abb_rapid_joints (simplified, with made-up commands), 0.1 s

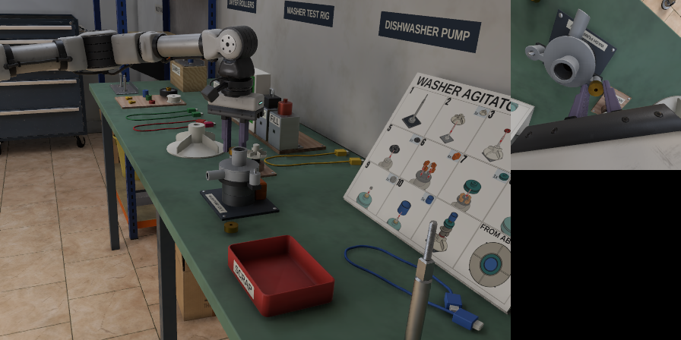R joints -32 93 83 73 89 98 82, 855 -42 106, 0 1 -100, -84 54 1, 26. Torso joints 598. Camera 719 -1073 448, 16 92 -35, 99 -16 4
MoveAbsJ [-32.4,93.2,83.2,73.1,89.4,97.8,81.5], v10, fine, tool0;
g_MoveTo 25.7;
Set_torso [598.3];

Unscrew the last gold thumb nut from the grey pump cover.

MoveAbsJ [-32.8,93.3,83.3,73.8,89.1,97.2,52.8], v30, fine, tool0;
g_MoveTo 0.9;
